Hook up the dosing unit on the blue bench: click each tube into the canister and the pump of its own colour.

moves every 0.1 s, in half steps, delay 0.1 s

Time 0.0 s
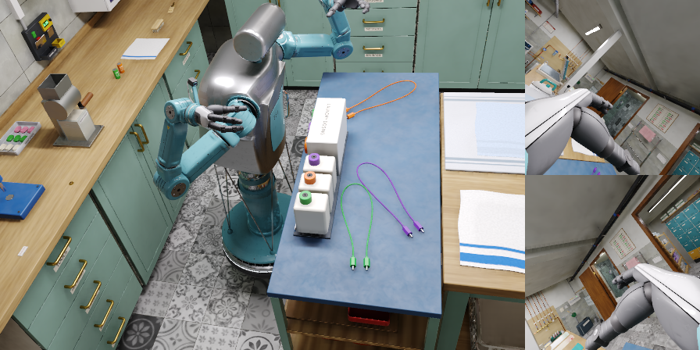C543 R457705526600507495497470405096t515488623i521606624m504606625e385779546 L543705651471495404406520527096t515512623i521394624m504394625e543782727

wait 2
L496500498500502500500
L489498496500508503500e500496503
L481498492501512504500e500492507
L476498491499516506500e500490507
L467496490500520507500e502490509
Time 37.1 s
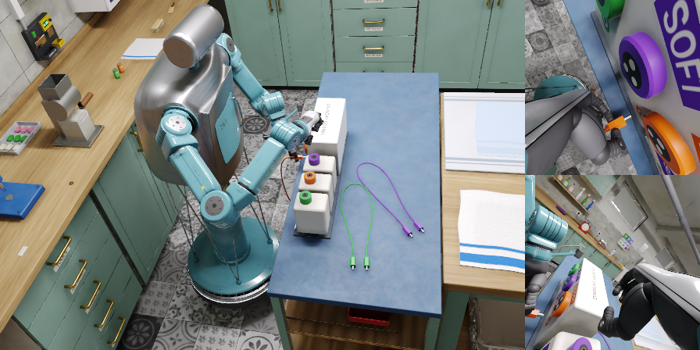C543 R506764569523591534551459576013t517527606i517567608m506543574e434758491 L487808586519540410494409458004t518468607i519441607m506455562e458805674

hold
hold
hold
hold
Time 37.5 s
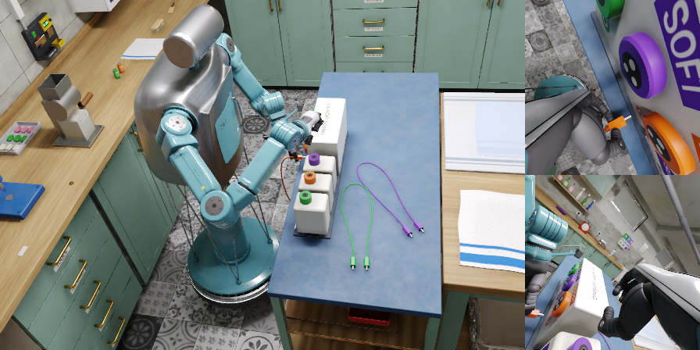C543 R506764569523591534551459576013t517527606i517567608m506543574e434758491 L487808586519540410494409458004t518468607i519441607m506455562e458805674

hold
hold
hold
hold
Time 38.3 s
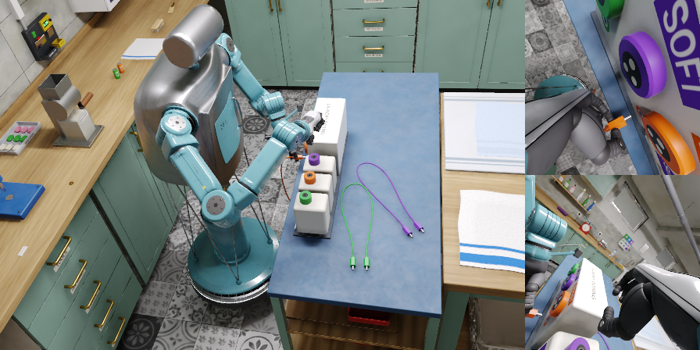C543 R508764569522591534550459576013t517527606i517567608m506543574e435758492 L487808586519540410494409458004t518468607i519441607m506455562e458805674

R591516504498488501500 L504500499499502498500
R600524510498486501500 L504500499499502498500
R599530518497486500500 L503500500500504497500
R589538535496488501500 L504498499
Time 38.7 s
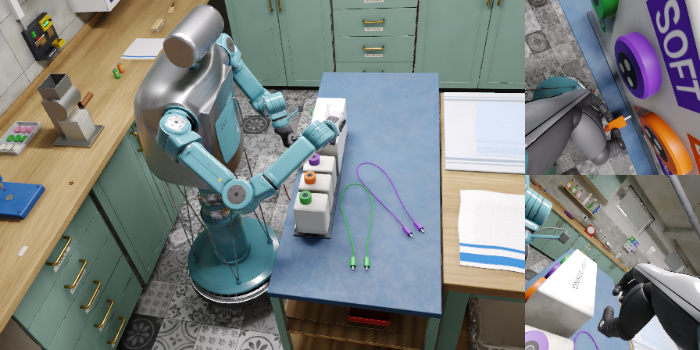C543 R527769570518592535543461581013t517527606i517567608m506543574e448759502 L488808586518540410493409458004t518468607i519441607m506455562e458804674

R575544553496488501500
R555542569497488500500 L503500498500502500500
R534530577496488498500 L502500499499502498500
R497510575494488499500 L502500499499502498500
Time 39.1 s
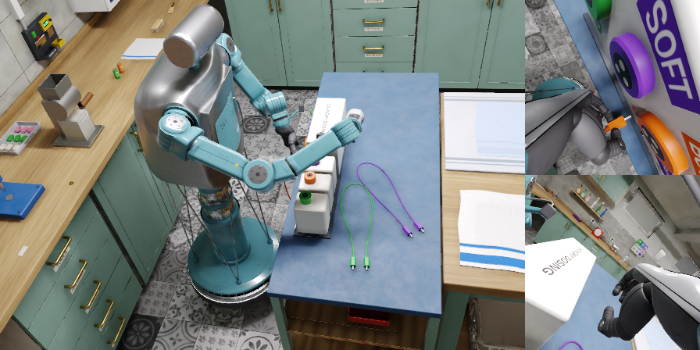C543 R541777582513593535535463586013t517527606i517567608m506543574e462758520 L489808585516540410491410458004t518468607i519441607m506455562e459804674

R468500567496488501500e505500514 L503500500
R463518543497486500500e497510502 L503500498499502498500
R477542520497486500500 L503500498
R489544508500490500500 L506500498500502500500
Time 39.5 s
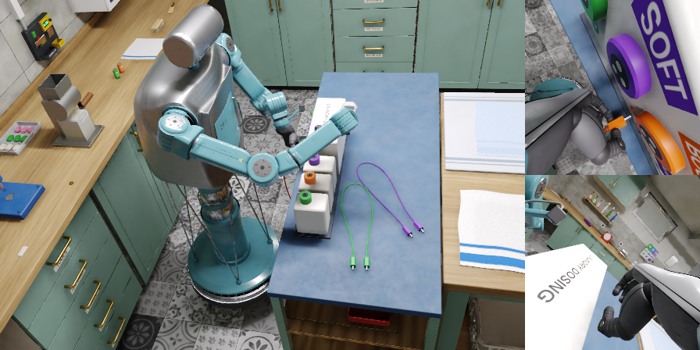C543 R536780593510594533526465590013t517527606i517567608m506543574e465758526 L489808585516539409489409459004t518468607i519441607m506455562e459804674

R494530505500494500500 L510500497
R491514502 L510498497
R488504501 L509500498
R488500501 L509500498
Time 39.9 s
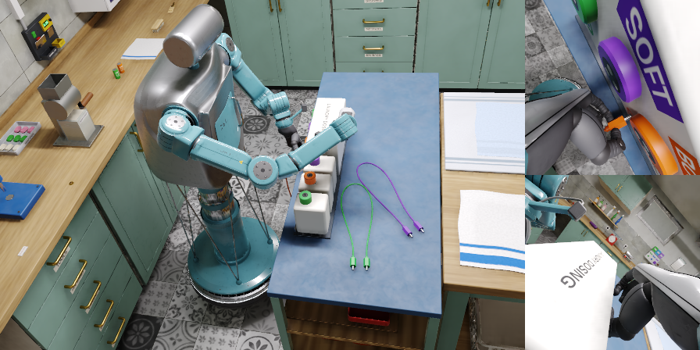C543 R534786594509594533523466591013t517527606i517567608m506543574e464761527 L491808584515539409489409459004t518468607i519441607m506455562e460803674

R491500502 L509500498
hold
Lt501489494i502512493
Lt502486492i503514491
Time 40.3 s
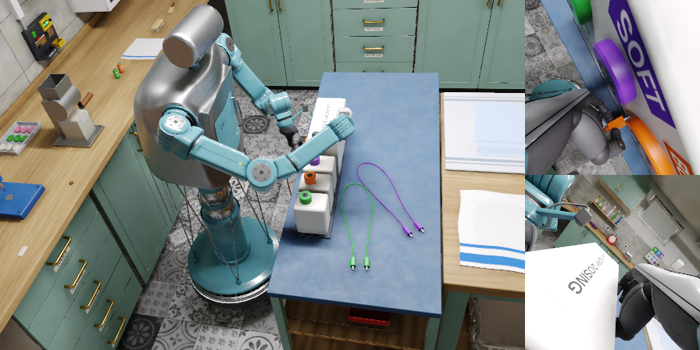C543 R532786595509594533523466591013t517527606i517567608m506543574e463762526 L492808584515539409489409459004t518468607i519441607m506455562e460803674

Lt502484491i503516490
Lt503482489i504518488
Lt503480488i505520486
Lt503479487
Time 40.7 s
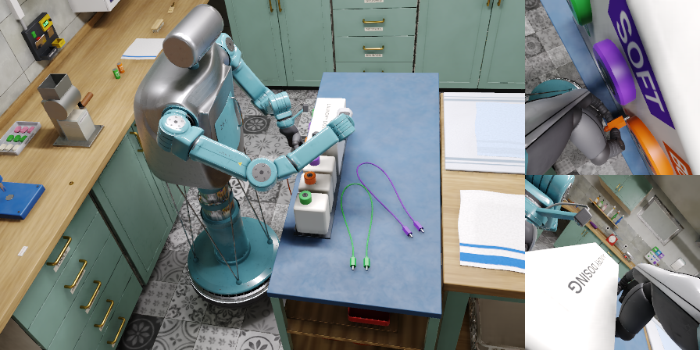C543 R532786595509594533523466591013t517527606i517567608m506543574e463762526 L492808584515539409489409459004t518467606i518441607m506455562e460803674

L504500499t503479487i505521485
R498502501 L512498499t503478487
R496504501 L519496496i505522484
R496504501 L525494496501498502500
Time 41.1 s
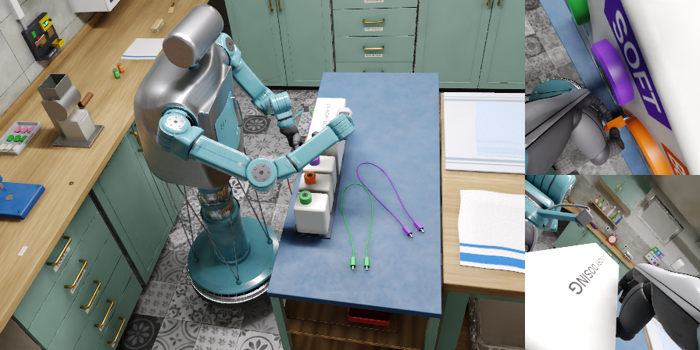C543 R532786595509594533523466591013t517527606i517567608m506543574e463762526 L493808584514539409489409459003t517466605i518441607m506455562e461803674

R496504501 L526494495501498504500t504479488
R496506501t501499500 L529490495501496504500
R494508502t502499500 L532490493500496503500t505479487i505522485
L532490493500496500500
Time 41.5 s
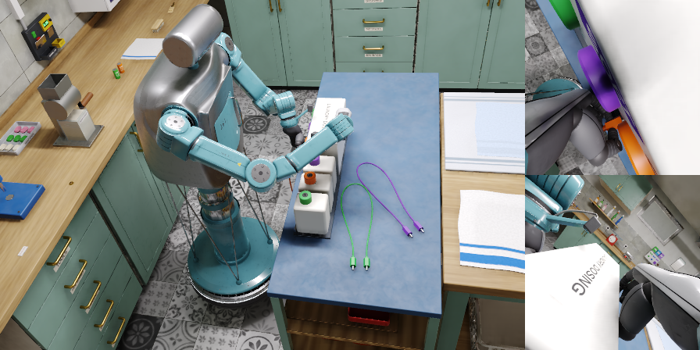C543 R531786595509594533523466591013t515527606i517568608m506543574e463763525 L495807583514541410493409458002t514465605i518441607m506455562e462802672

R494508502t503499501 L526492495500498500500
hold
Rt504499501i500499500 L526494495
L524494495500498497500
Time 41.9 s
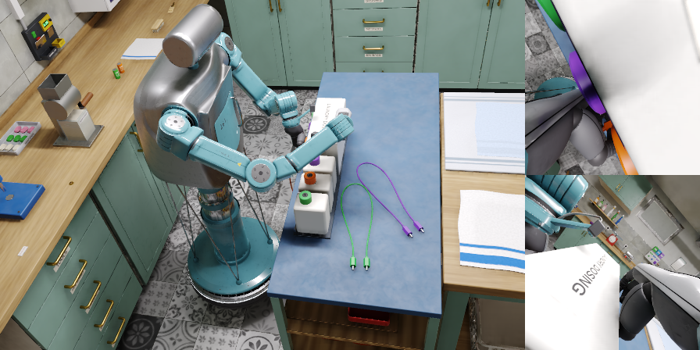C543 R531786595508594533523466591013t515527606i517568608m506543574e463763525 L496807583514541410495409458002t513464604i518440607m506455562e463802670

hold
Rt505498501
Ri500498500
hold
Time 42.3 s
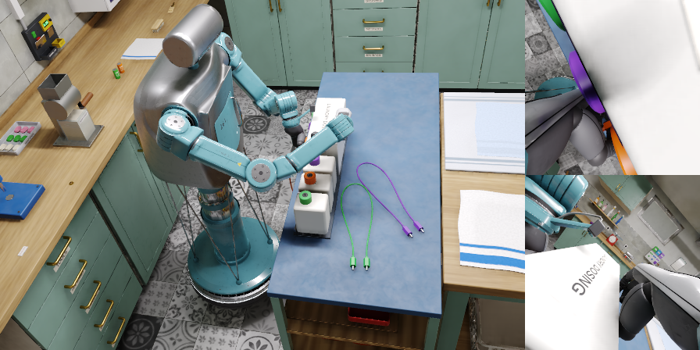C543 R531786595508594533523466591014t516527606i517568608m506543574e463763525 L496807583515542410496410457001t513464604i518440607m506455562e463802670

R497508502t505498501 L518496497
R498506501 L512496499
R503506500500500500500 L504498499
R507504500 L500498500
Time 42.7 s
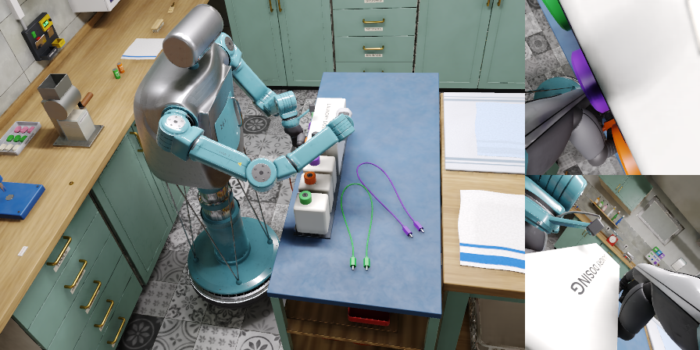C543 R532786595508594533523466591014t517527607i517567608m506543574e463763526 L496807583515541410495410458001t514464604i518440607m506455562e463802670

R513500498i500500499 L497500500
R515496496t502499500i500501500 L496500501
R513496498t499500500 L496500501
Rt497501499 Lt504484491i504519488
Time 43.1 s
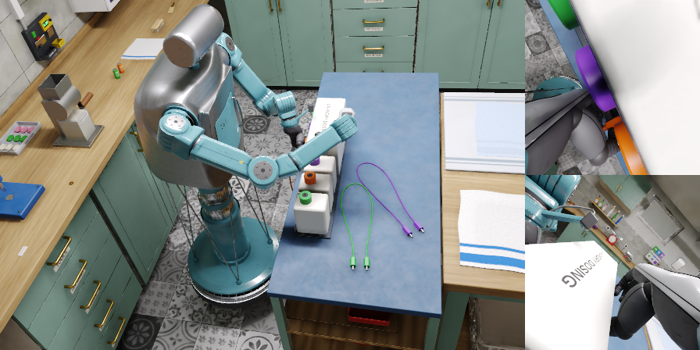C543 R534786594508594533523466591015t521525607i517567607m506543574e464762527 L495807583516541410495410458002t515465605i518441607m506455562e462802670

R502498499 Li504518489
Lt504482489i504520486
Lt505480487i505522484
Rt499500500
hold
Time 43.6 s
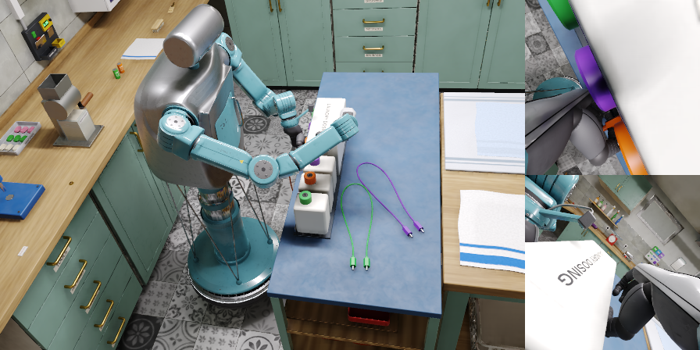C543 R535786594508594533523466591014t518526606i517567608m506543574e464761528 L495807583515541410495410458002t515465605i519441607m506455562e462802670

Re503482488
Re504468479
Re506464481
Re504466485
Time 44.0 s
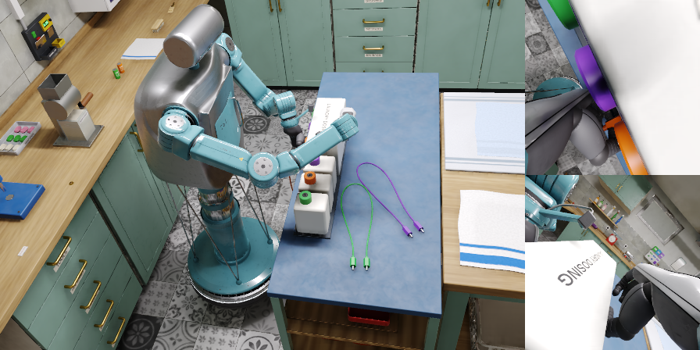C543 R535786594508594533523466591014t517526606i517567608m506543574e465758526 L495807583515541410495410458002t516465605i519441607m506455562e462802670

Ri500501500e503466488 Lt504480489i504521486
R502496499t499495500i499505500 Lt502490495i502511494
R509488498 L499500498t500500499i500501500
R512472499e510476507 Lt500501500i500499500
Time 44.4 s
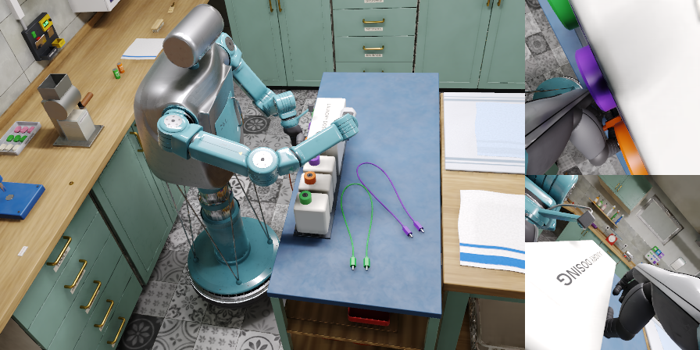C543 R535785594508594533523466591017t517524606i517570608m506543574e465752523 L495807583515541410495410458002t515465605i519440608m506455562e462802670

R510456497t500499500 L498500501t500502500
R510446493501508494500 L498498504t500503500i499499499e504498509
R508444487505520486500 L497496510t500503500i499498499
R499448476511526482500 L496492518t501507500i499494499m500501505
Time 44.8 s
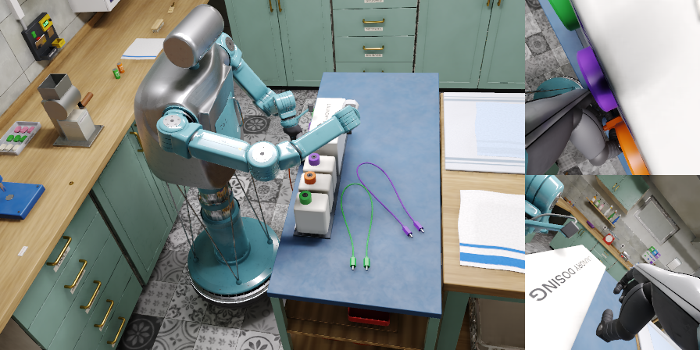C543 R538776593512594533526465590021t517522606i517572608m506543574e467746523 L495807584515541410495410458006t515468605i518437608m506455562e463802671

R485452464515528484500 L495488529t501505501i499494499m500501506
R470458457518528484500 L490476540t502504501i500496500m500499507
R458462454520528483500 L483464550t501501501i500499500m500500506
R441470455522524483500 L482470556503510498500m500500506
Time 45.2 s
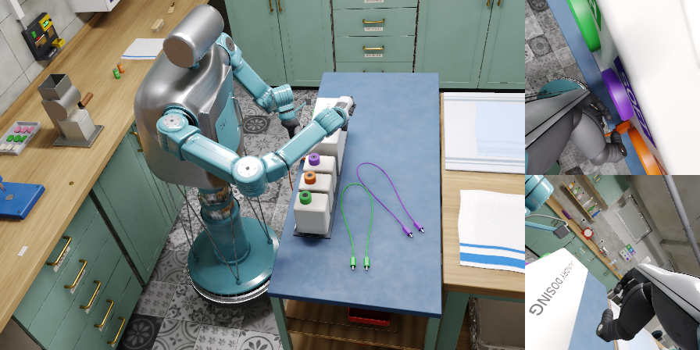C543 R535766585532587538538451579021t517522606i517572608m506543575e457745507 L493803591515541410495409458015t517473606i517432607m506455569e462802675

R426476458524520482500e408498419 L491490554511524494500
R413484465526514478500e402498426 L496504551515532494500
R403492471526510475500e399508439 L497508545512534493500
R394510480525504476500e397534453 L493508543511534492500
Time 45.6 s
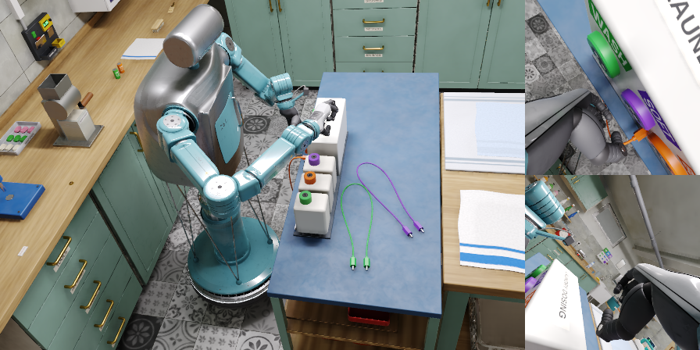C543 R519761577550573547539433563021t517522606i517572608m506543575e438744490 L491801602502547412483413453014t517473606i517432607m506456574e464800684

R393530491519496476500e403540468 L491506544510534493500
R406552498512492476500e427518480 L489504546510536493500
R421570502506490478500e450504487 L487504545507536492500e507470560
R434584505501488482500 L485506544507536492500e511462567
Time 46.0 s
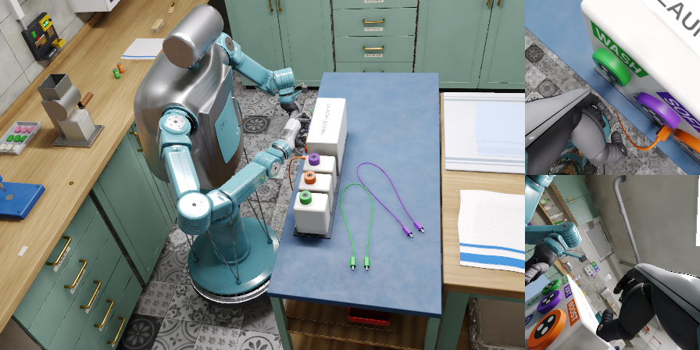C543 R498767575561557556525420554021t517522606i517572608m506543575e418750482 L488803612483554417466418454014t517474606i517432607m506456574e466796695

R440592507497486482500 L486506541504536492500e507460565
R445596507492486483500 L483506540502536493500
R450598507490486483500 L480506540501536494500
R454598509488486484500 L480506540500536493500
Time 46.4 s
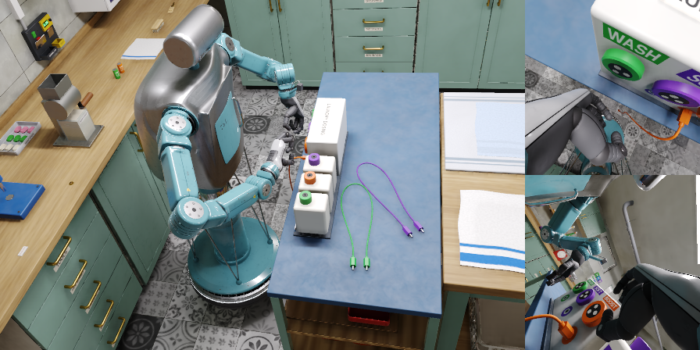C543 R486786576562550560509419558021t517522606i517572608m506543575e413753482 L484804621465557426451421463014t517474606i517432607m506456574e467788708

R456598511485486484500 L482508539497536492500
R457598510482486483500 L481512537494536492500
R458598511482486483500 L481516534494536492500
R461600515481486482500e517536520 L481520534491534492500e461480542
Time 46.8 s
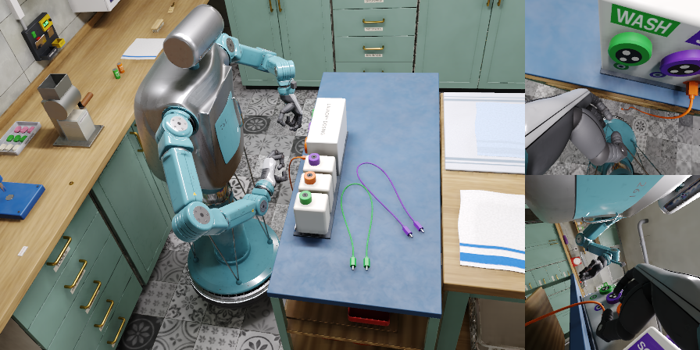C543 R476807578563549561492426567021t517522606i517572608m506543575e414760484 L479806629450558436438424480014t517474606i517432607m506456574e462783719

R464602515480488480500e520540523 L483526533488532491500
R465602517479488478500 L483536530487532490500
R469602519479490476500 L487548530485532486500
R476602521479492476500 L489558528484528482500
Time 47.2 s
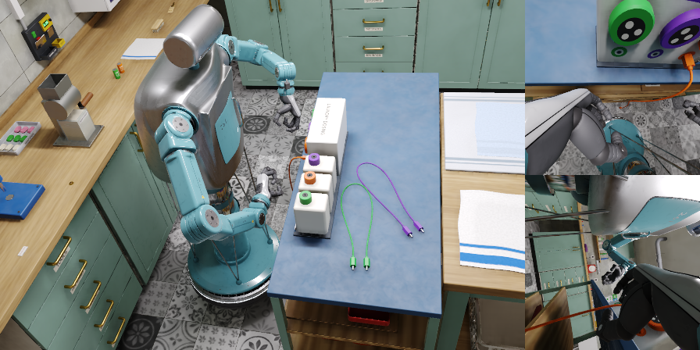C543 R469829582564547560475439575021t517522606i517572608m506543575e417770489 L475812636439557444431428502014t517474606i517432607m506456574e454778728

R480602523478494474500 L488564527486526478500
R485600524475496474500 L489564526489524473500
R491598524475500474500e499556548 L491560522491522472500
R497598525475504474500e495556554 L494550519494522469500
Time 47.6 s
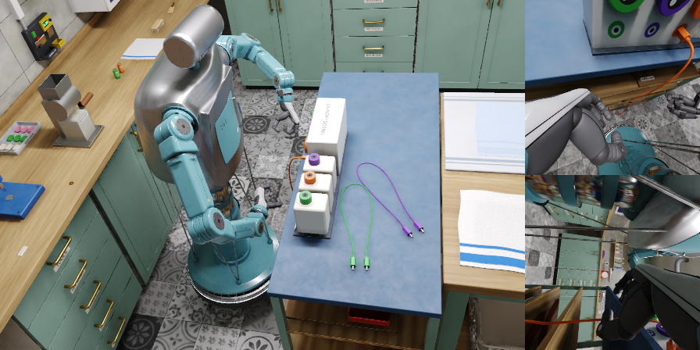C543 R465850586571543555461458582021t517522606i517572608m506543575e418782498 L473826642439562450422442523014t517474606i517432607m506456574e446773734

R501596524472506473500 L496542515497522470500
R503592520470510477500 L498534514497520470500
R503590518471512482500 L501526512497520470500
R500580513474514485500 L503520510500522470500
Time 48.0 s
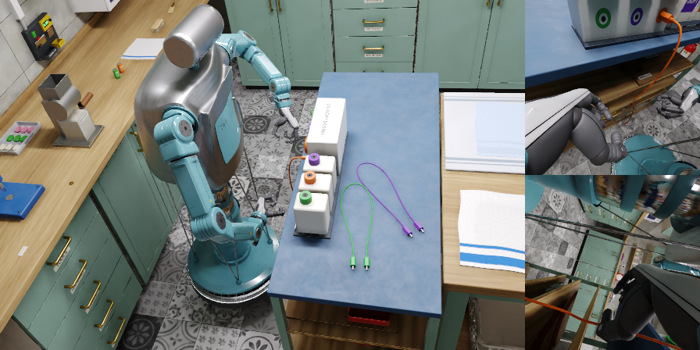C543 R466870591581539543460482590021t517522606i517572608m506543575e416794510 L473835646447573457416461537014t517474606i517432607m506456574e441771736

R497566510477514490500 L503516508500522470500
R495548504484510495500 L503512508500520470500
R496530501489506498500 L503512508500520470500
R498514501494504499500 L505510504501522469500
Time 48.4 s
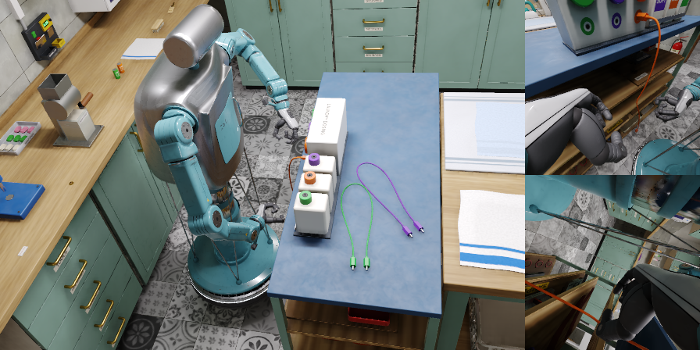C543 R465883592587539531467498594021t517522606i517572608m506543575e411802521 L474838648458584464416480550014t517474606i517432607m506456574e440769737

R498506501 L505508504503522470500
L505504504501522472500
L507504502501522472500
L506504501501522469500
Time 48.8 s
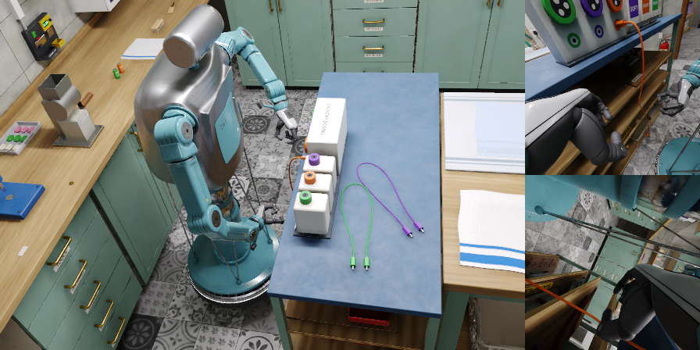C543 R465884592587539529468500595021t517522606i517572608m506543575e410803523 L475840649472592471423497564014t517474606i517432607m506456574e439768738

L506502501501520469500
L503502500501520472500
L503502500501520472500
L501504502501520469500
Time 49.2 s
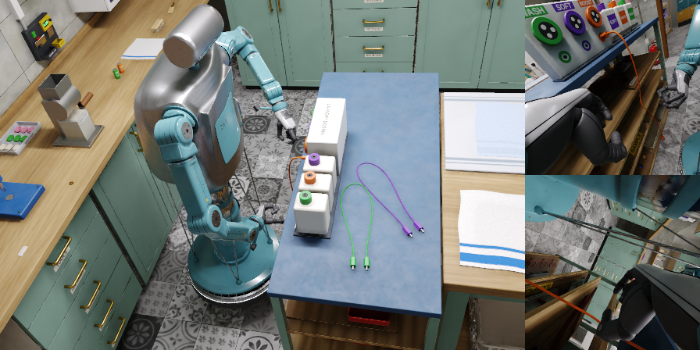C543 R465884592587539530468500595021t517522606i517572608m506543575e410803523 L477841649489596474435512575014t517474606i517432607m506456574e439767739

L498506501501520469500
L496506501501518472500
L494508502502514476500
L495508504501508482500
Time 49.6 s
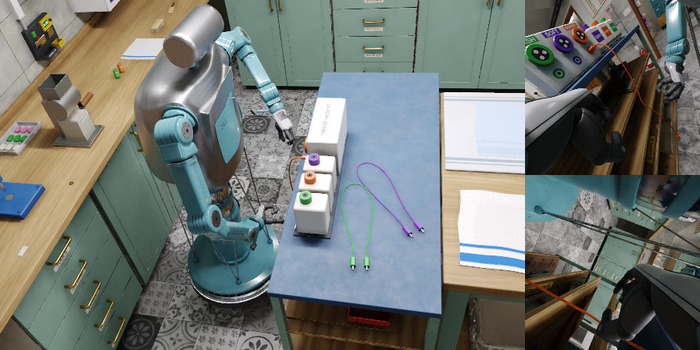C543 R465884592587539530468500595021t517522606i517572608m506543575e410803523 L477842650507597476450524583014t517474606i517432607m506456574e436767739

L497506502500504490500
L498504501501502494500
hold
hold
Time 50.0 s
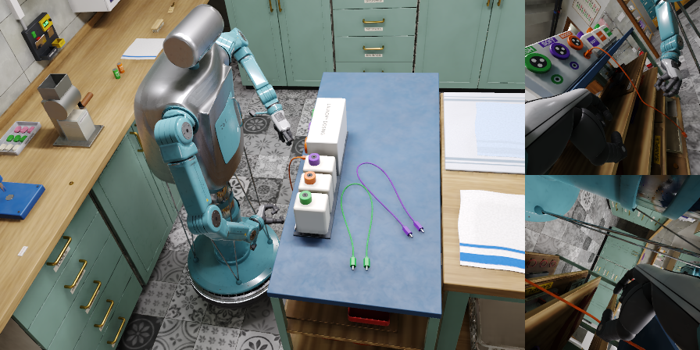C543 R465884592587539530468500595021t517522606i517572608m506543575e410803523 L477843650513596476455528585014t517474606i517432607m506456574e433769739

hold
R500502500 L500502500
R500508500e497508500 L500508500e503506500
R500518500e494520499 L500518500e506514501
R500526500e492530499 L500526500e503524500
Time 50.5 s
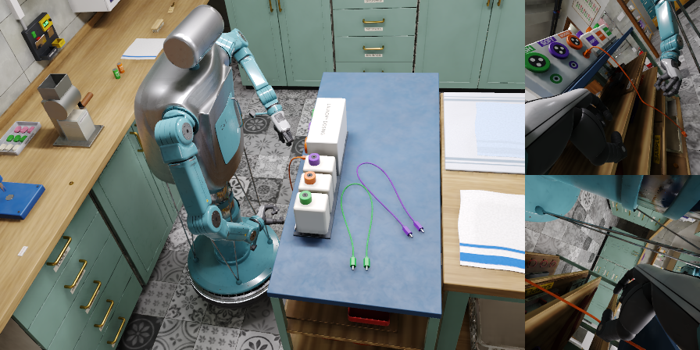C543 R465885592587539530468500595021t517522606i517572608m506543575e410804523 L477845650513596476455527585014t517474606i517432607m506456574e433769739

R500534500e490538497 L500532500e503532500
R500542500e490544497 L500540500e502538499
R500548500e493548500 L500548500501500502500e503544498
R500554500e498550507 L500556500e502548496
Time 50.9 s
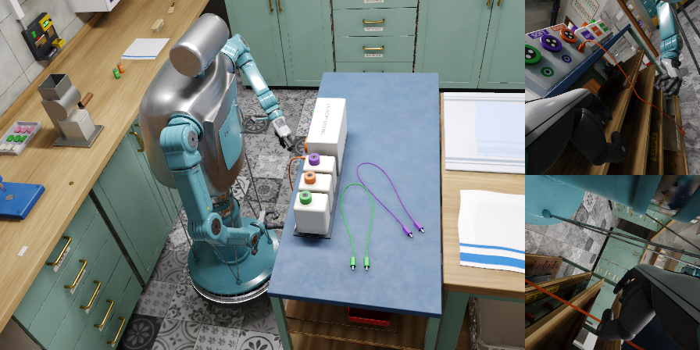C543 R465893592587539530468500595021t517522606i517572608m506543575e408812523 L477852650513596476455527585014t517474606i517432607m506456574e433776739

R498554501500500500500e499550508 L500556500e501548494
R498548501e497546502 L500548500e500542497
R499544498e498544497 L500542500e502538499
R499542498e496544495 L500540500e502538499
